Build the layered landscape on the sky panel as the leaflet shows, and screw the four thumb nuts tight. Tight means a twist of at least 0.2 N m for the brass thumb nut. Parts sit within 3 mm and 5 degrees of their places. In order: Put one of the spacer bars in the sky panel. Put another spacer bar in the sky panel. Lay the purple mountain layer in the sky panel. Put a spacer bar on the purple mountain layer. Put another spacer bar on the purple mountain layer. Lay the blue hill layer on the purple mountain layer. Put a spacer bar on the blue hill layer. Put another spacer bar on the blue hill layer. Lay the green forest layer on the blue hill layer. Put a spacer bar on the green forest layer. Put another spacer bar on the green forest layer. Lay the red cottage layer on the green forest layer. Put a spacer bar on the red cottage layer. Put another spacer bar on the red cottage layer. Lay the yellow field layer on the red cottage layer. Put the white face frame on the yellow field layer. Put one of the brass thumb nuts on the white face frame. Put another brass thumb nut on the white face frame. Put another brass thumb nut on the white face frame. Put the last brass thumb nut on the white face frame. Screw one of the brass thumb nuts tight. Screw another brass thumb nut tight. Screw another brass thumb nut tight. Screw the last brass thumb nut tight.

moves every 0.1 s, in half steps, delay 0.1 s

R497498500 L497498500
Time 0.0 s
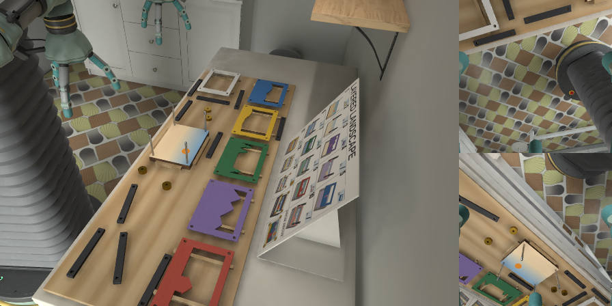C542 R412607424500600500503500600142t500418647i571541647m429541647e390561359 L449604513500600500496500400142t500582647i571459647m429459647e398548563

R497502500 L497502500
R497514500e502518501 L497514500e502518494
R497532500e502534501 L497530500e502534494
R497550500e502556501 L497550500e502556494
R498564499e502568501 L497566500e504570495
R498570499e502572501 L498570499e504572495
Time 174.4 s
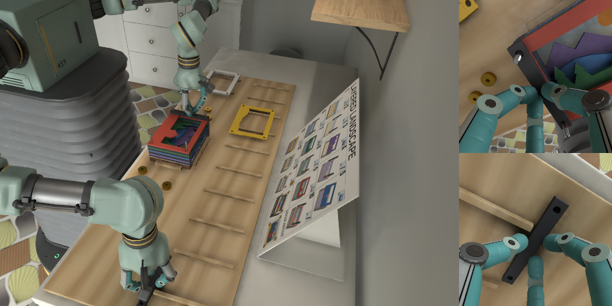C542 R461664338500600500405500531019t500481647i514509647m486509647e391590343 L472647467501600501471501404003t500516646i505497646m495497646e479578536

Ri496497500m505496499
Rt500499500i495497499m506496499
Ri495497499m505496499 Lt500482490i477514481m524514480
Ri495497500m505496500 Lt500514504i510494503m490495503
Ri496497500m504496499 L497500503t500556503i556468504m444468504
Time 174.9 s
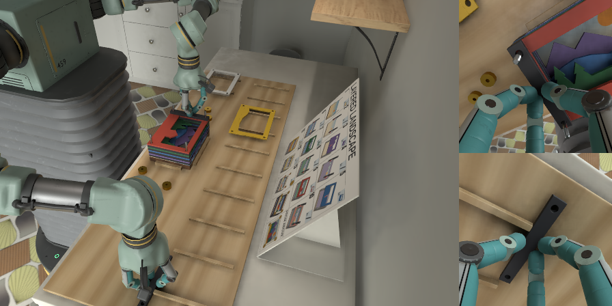C542 R460664338500600500405500531011t500479646i508506647m493505647e391590343 L472647467501600501471501404003t500516646i505497646m495497646e479578536

Ri496496500 Lt500567499i565462500m429459497
Rt500505498i493495495m508494494 Lt500555491i557467492
Rt500506498 Lt500525492
Rt500506498i493495495m509494495 L499490502i512493494
Ri492495495m509494495 L500474503
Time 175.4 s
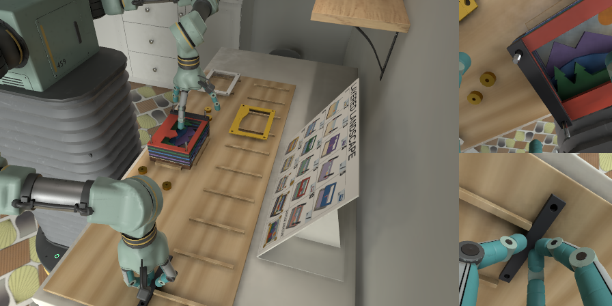C542 R460664338500600500405500531005t500483645i506504646m494504647e391590343 L472647467501600501471501404142t500588643i574457645m426457645e479579536

Rt500503499i491494495m510493494 L515460504
Rt500504499i490494494m511493493 L541454510
R502492501t500505498i489493493m512492492 L579468517t500499500
R500480503i488492493m513492492 L617496527500498500500
R500454516500494500500t500506498i487492492m514491491 L643526533
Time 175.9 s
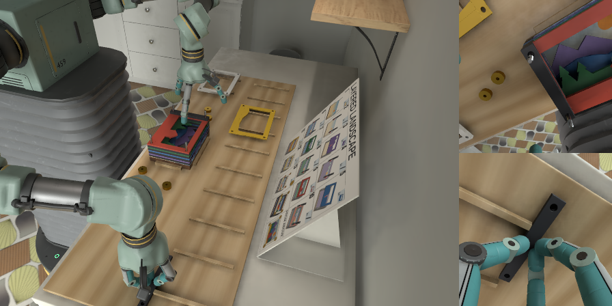C542 R460664338500600500405500531004t500484645i506504646m495504647e391589343 L479641468501600501471501404142t500589643i577456643m424456644e478574538

R500424538500482497500t500507497i486491491m515491490 L658550537498498499500
R501404572500464497500t500509496i485491490m516491489 L655562538498498499500
R497402608500446500500t500510495i484492489m516491489 L645570537498498499500
R495412637500430500500t500511494i483491488m517490488 L626566532
R495426656500420500500t500512494i482491487m518490487 L604562527
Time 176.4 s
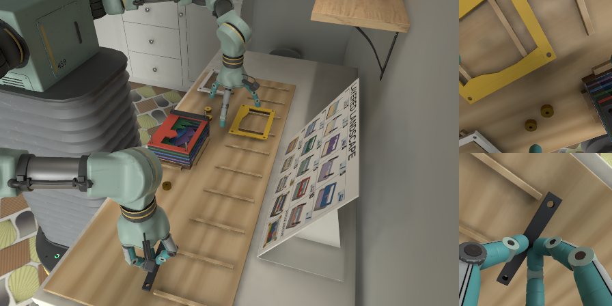C542 R461650349500600500401500513003t500482646i506502646m495502646e390582343 L508651474499600501472501404142t500589643i577456643m424456644e479581537

R496440664500414500500t500513494i481491487m519489486 L579550520
R497452670500412500500t500514493i480490486m520489485 L553538514
R494462673500412503500t500515492i479490485m521489484 L529526508
R494468676500410503500t500516492i479489484m522488483
R494474676502410501500t500517491i478489483m523488482
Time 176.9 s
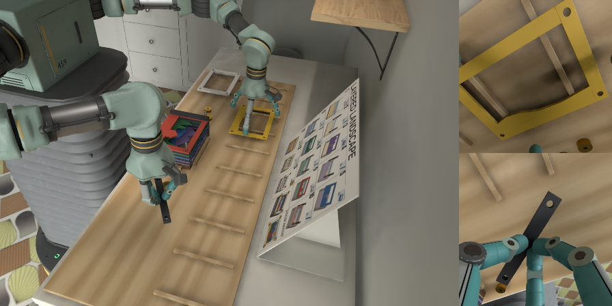C542 R461640380501600499409500458003t500482646i506502646m496502646e400575348 L521660477500600501472501404142t500589643i577456643m424456644e480587533

R494478676502410501500i477488482m524487481 L500500503
R495484668500414500500t500518490i476488481m525487480
R494490657500420500500t500519490i475487480m525486479
R495494637500430500500t500520489i474487479m526486478
R495498614502440501500i474486478m527485477
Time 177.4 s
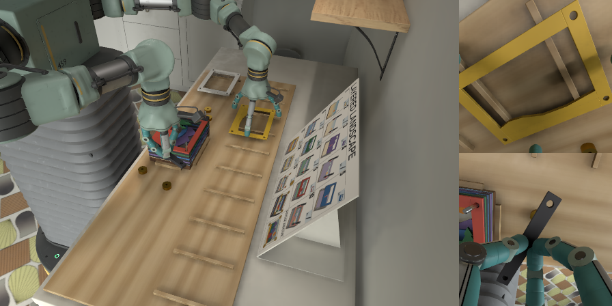C542 R460637412500600499447499415003t500482646i506502646m496502646e416571360 L522661478500600501472501404142t500589643i577456643m424456644e480587533

R495502586503454500500t500521488i473486477m528485476
R496506559503470500500t500522487i472485476m529484474
R496508533501482498500t500523487i471485475
R497504516500492500500t500523486i471484474m530483472
Rt500524486i470484473
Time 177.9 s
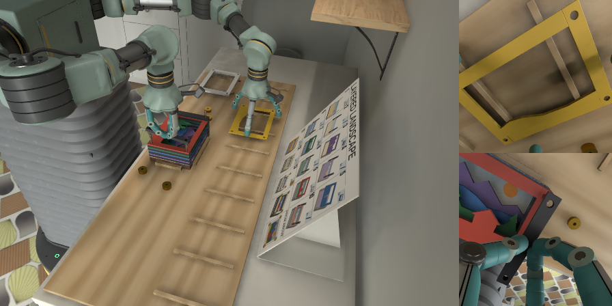C542 R460638426500600500470500405003t500482646i506502646m496502646e423571367 L522661478500600501472501404142t500589643i577456643m424456644e480587533

hold
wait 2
L497498500
R498500499 L496498499
R497500497
L497498497
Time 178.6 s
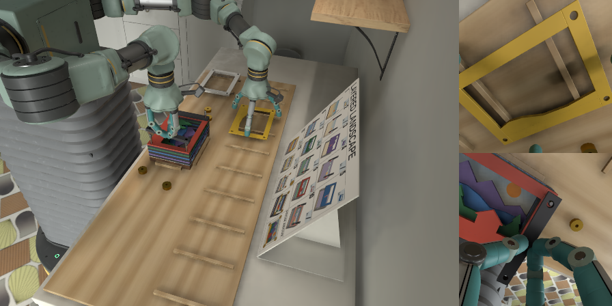C542 R460638426500600500471500404003t500482646i506502646m496502646e423571367 L522661478500600501472501404142t500589643i577456643m424456644e480587533

hold
hold
hold
R497498500503500500500
R495500496511500496500 L496500502
R493504492522500492500 L496504499
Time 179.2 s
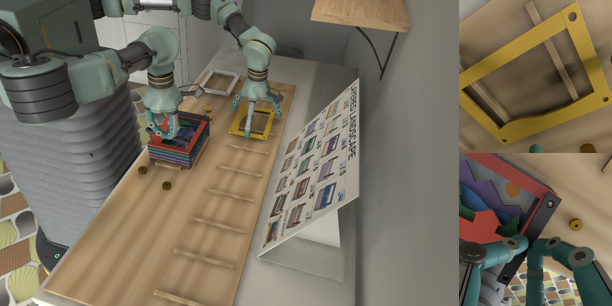C542 R460639426500600500471500404003t500482646i506502646m496502646e423571366 L522661477500600501472501404142t500589643i577456643m424456644e480587533

R493506489525500492500 L496510499
R495508493 L496512499
R497510497 L496512499
R497510500 L497512500
R499512502 L497512503
